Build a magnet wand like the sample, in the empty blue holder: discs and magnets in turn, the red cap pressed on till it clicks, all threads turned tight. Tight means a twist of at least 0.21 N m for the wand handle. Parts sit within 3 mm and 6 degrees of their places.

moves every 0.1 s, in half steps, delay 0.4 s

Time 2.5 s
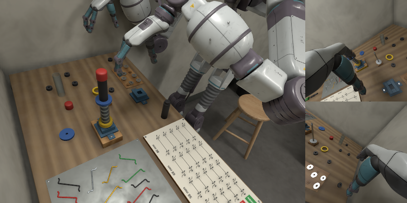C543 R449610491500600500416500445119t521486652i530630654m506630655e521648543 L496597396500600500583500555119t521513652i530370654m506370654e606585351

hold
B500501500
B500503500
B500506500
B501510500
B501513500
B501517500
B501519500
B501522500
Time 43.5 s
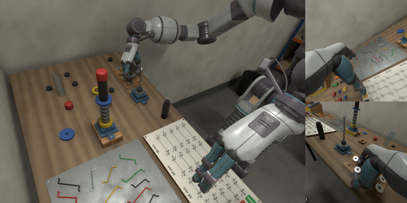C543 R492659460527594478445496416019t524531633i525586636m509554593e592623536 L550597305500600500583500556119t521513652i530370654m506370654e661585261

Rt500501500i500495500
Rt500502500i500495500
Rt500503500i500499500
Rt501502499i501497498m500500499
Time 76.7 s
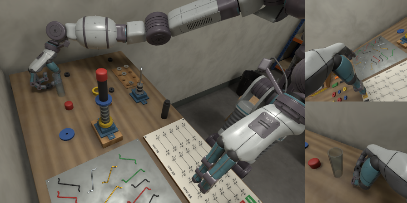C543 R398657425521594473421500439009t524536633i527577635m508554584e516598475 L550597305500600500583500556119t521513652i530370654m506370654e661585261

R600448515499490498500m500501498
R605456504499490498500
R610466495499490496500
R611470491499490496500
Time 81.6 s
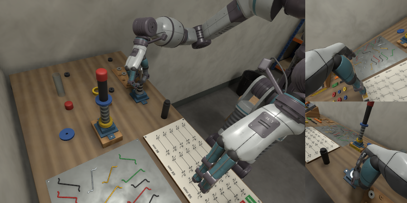C543 R500642425524595480440498420013t525534633i527580636m508556578e582627528 L550597305500600500583500556119t521513652i530370654m506370654e661585261

hold
R498500501m500501504
R489498507
R478496517
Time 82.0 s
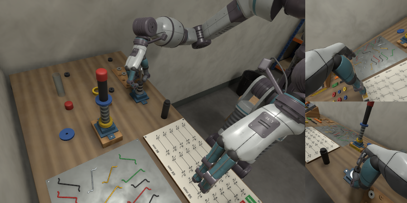C543 R500642425524595480440498420019t524530633i525586635m508554587e582627528 L550597305500600500583500556119t521513652i530370654m506370654e661585261

R467500540
R459504563502502501500
R461510582501502502500e515486525
R466516594501504504500
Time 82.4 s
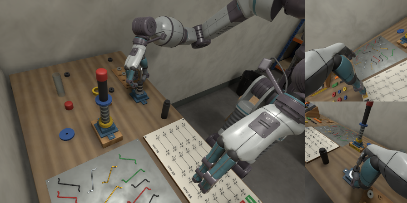C543 R499642425524595480440498420019t524531633i525586635m508555592e582626528 L550597305500600500583500556119t521513652i530370654m506370654e661585261

R472522600503504505500
R472518600503504503500
R471518600503504503500
R468520601503504503500
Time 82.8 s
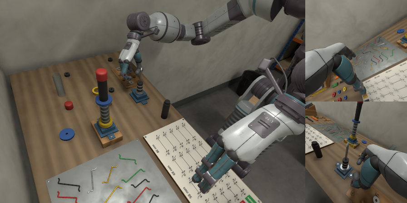C543 R491643440523595480439497420019t524531633i525586635m508555592e582623532 L550597305500600500583500556119t521513652i530370654m506370654e661585261

R470520602503504503500
R471518598503504505500e513490514
R475516584e508494509
R481512565503502503500e502494507
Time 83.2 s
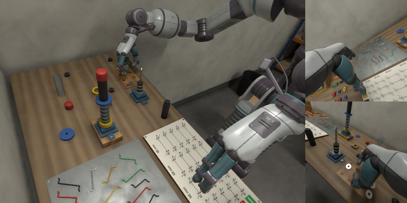C543 R485648461519596480437497422019t524531633i525586635m508555592e588620538 L550597305500600500583500556119t521513652i530370654m506370654e661585261

R489508536
hold
hold
hold
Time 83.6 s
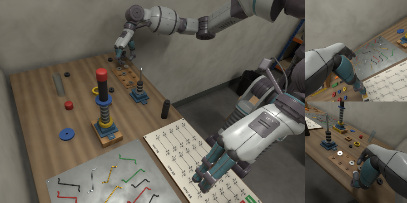C543 R480651481517597480435496424019t524531633i525586635m508555592e591618541 L550597305500600500583500556119t521513652i530370654m506370654e661585260

hold
hold
hold
R503516484
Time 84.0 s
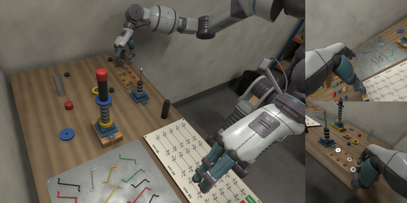C543 R479652484516597481435496424019t524531633i525586635m508555592e592618541 L550597305500600500583500556119t521513652i530370654m506370654e661585260

R507530471
R505538474
R503532488
R501520498
hold
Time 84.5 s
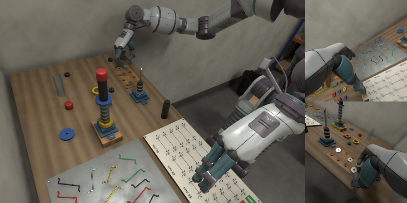C543 R479653482516597482435496424019t524531633i525586635m508555592e592618541 L550597305500600500583500556119t521513652i530370654m506370654e661585260

hold
hold
Rt500501500i500498500
Rt500505500i500495500
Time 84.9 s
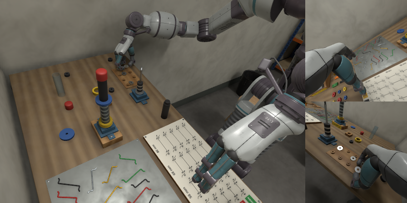C543 R480660479516597482435496424019t524531633i525586635m508555592e593620539 L550597305500600500583500556119t521513652i530370654m506370654e661585260

hold
Ri501495500
Ri501495500
Rt500501500i501495500
Rt500502500i500495500
Rt500498500i500499500
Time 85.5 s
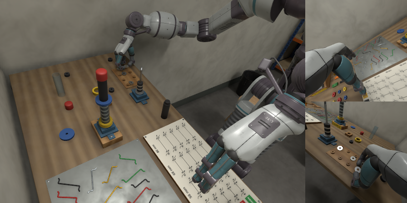C543 R480659479516597482435496424013t524534633i526582635m508555592e593620539 L550597305500600500583500556119t521513652i530370654m506370654e661585260

Rt500502499i500497498m500500499
Rt501507497i501493496m500499496
R500498500t501511496i502491495
R500492500m500500496
